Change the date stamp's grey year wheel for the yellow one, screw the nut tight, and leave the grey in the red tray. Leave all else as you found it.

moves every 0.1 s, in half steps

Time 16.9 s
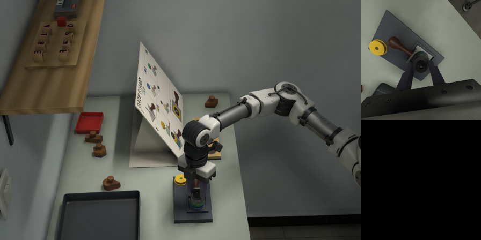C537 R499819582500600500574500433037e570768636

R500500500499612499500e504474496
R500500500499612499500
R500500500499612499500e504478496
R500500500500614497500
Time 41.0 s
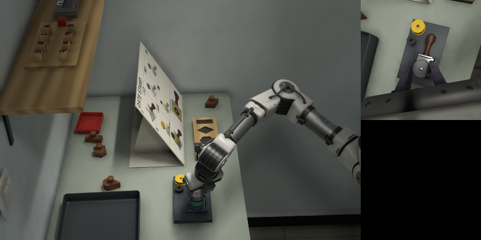C537 R498818583479591536586500551039e568763632

R500464500e506480497
R500460497e504482496
R507458482e499478487
R515462461
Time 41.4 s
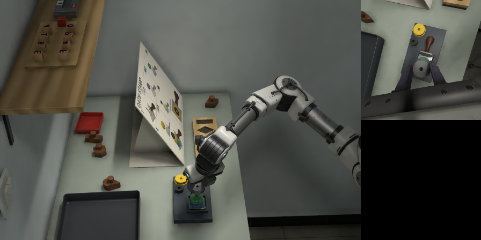C537 R499809581479591536586500551039e568759630

R524476433500500500500
R533492410
R536500404e467488448
R533500410e468488447
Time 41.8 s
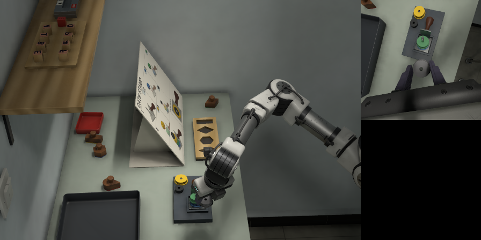C537 R506807562479591537586500551039e562756621

R530500421e471492450
R525500431e474496456
R522500442e479498461
R518500452e484498466
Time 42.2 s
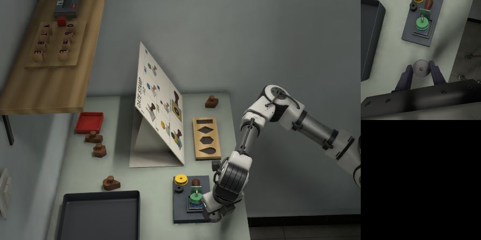C537 R510807549479591536586500551039e557755612

R509502472
R503500492
hold
hold
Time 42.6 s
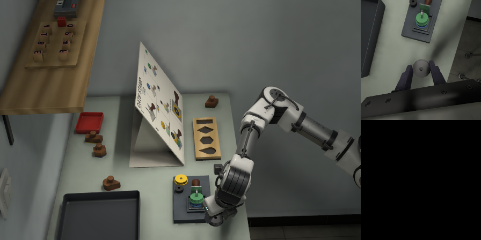C537 R512807546479591536586500551039e555755609

hold
R500494500e500494500
R500482500e500482500
R500468500e500468500
R500458500e500460500
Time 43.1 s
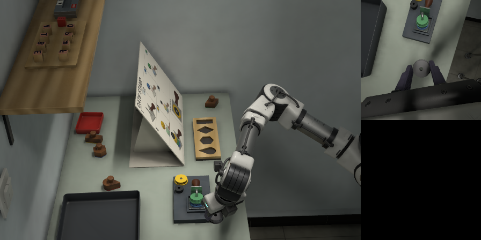C537 R511803546479591536586500551039e555751609

R500450500e501454499
R500450500e501456499
R500456500e500460500
R500460500e500460500
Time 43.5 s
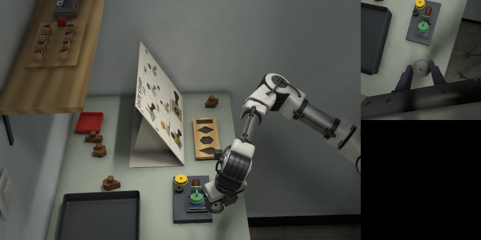C537 R511793546479591536586500551039e556742609

R500460500e500458500
R500458500e500458500
R500460500e500460500
R500462500e500462500
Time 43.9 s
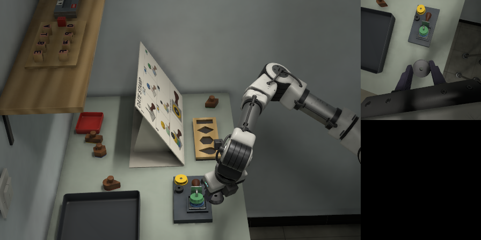C537 R511784546479591536586500551039e556733609

R500464500e500462500
R500462500e500462500
R500462500e500462500
R500462500e500462500
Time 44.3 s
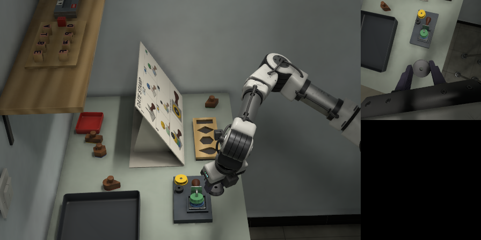C537 R511776546479591536586500551039e556725609

R500462500e500462500
R500464500e500462500
R500466500e499464501
R500474500e497466500
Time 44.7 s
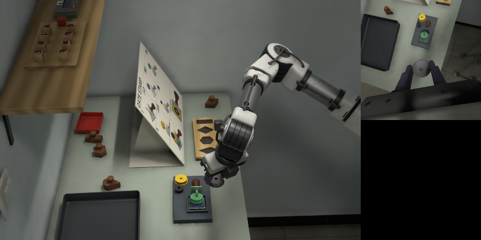C537 R511768546479591536586500551039e556717609

R500486500e499478501
hold
hold
hold
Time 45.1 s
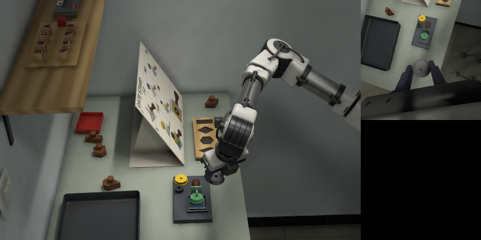C537 R511767546479591536586500551039e555714609

hold
hold
B502497500
B505493501
B508488502
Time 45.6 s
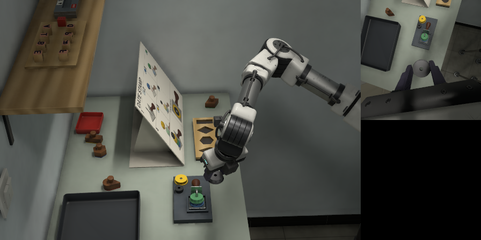C537 R511766546479591536586500551039e554714610

B512483502
B515479503
B518475504
B520471504
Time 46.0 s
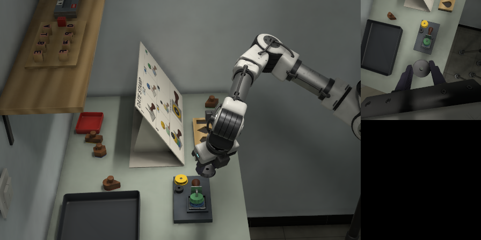C537 R505767554478591536586500552039e548714618

B523468504
B525465505
B527462506
B528459506
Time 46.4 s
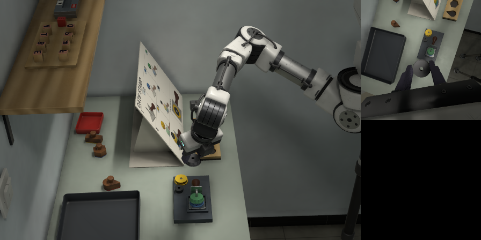C537 R494767566478591536585500553039e537714630

B529458506
B530457506
B531457506
B531456506
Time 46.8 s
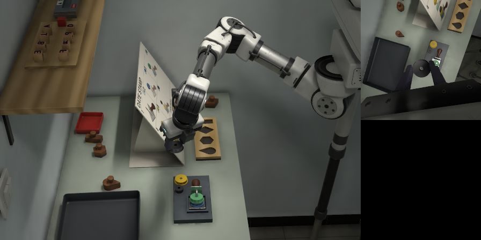C537 R483767579477591535584500554039e523714646

B531456506
B530457506
B529459506
B527461506
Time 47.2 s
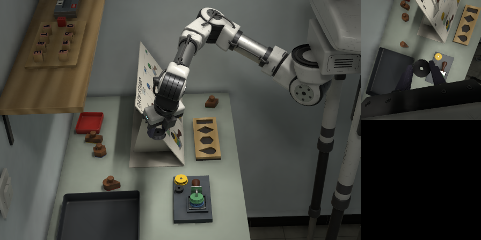C537 R468767595477591535583500556039e508714661

B526464505
B524466504
B521469504
B519473504
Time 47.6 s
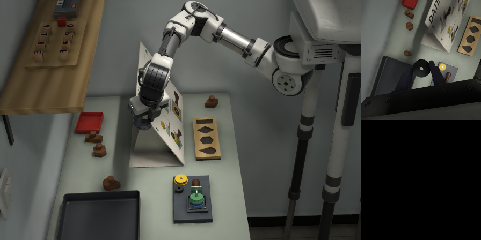C537 R458767606476591534582500557039e496714673

B516477504
B513482503
B510486502
B507490501
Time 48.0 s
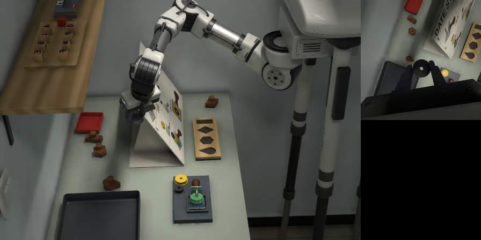C537 R451767613476591534582500558039e490714680

hold
hold
hold
hold
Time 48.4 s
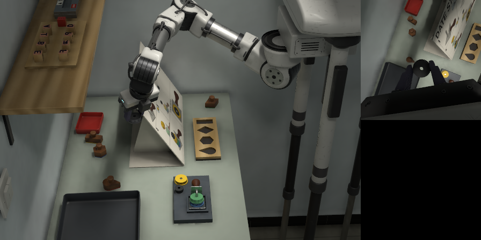C537 R450766614476591534582500558039e489714681

hold
hold
hold
R496502501
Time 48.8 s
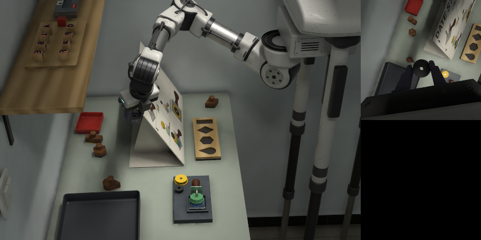C537 R450767614476591534582500558039e489714681

R467514506
R435528513500502500500
R409540518500504500500e485528490
R398544524499504501500e485530487
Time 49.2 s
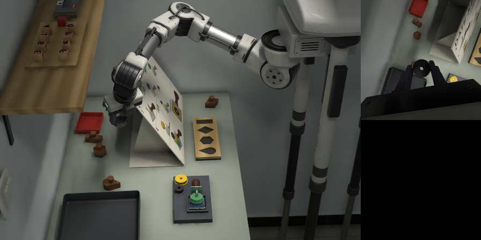C537 R435773617477591535583499556039e486718680

R393546531499504501500e485532487
R396546539500504503500
R406546555500504503500
R417546569500504503500
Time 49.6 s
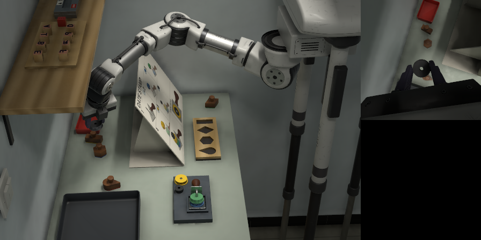C537 R415783627478591535585500553039e483726677

R432544588499504501500e504526530
R446540599500504500500e509520538
R461536610501504501500e517520553
R475534613501504501500e522516557
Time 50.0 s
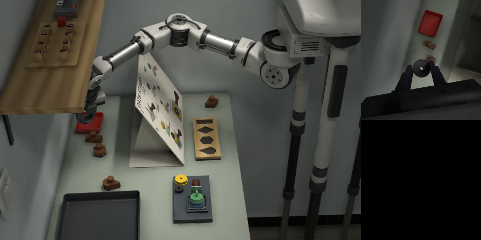C537 R405792649479591536586500551039e485731685

R480532614499504501500e524512557
R481530613499504501500
R482530611500504500500
R484530607500504500500
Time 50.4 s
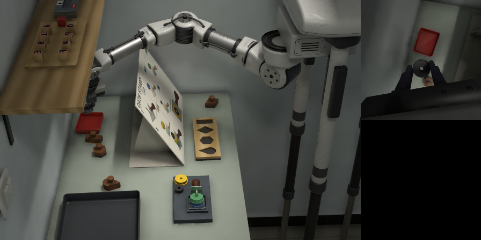C537 R401798673480591536588500548039e490735696

R484526596e516512531
R487524582501502501500
R490518568501502501500
R492516555500502500500
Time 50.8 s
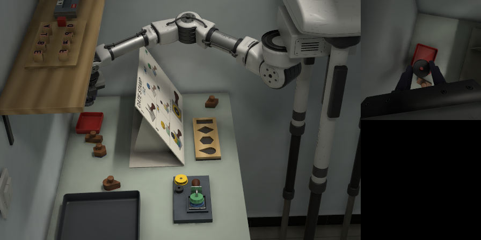C537 R399803690481591537588500547039e493738702

R494508534500502500500
hold
hold
hold
hold
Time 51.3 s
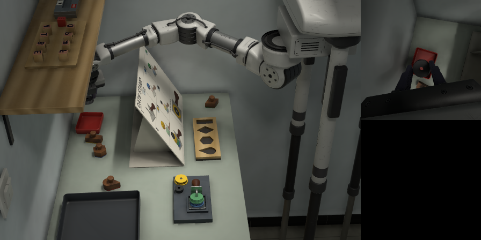C537 R398804693481591537589500546039e493740703

hold
Re497472491
Re496444482
R501498499e493440476
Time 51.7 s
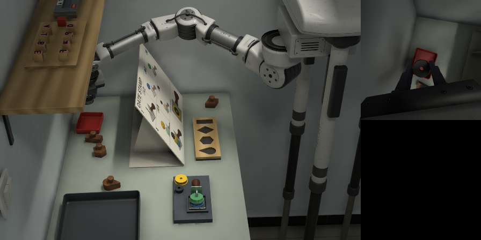C537 R398804693481591537589500546039e493734701

Re496444473
Re495446469
R500500500e494450465
Re494456465
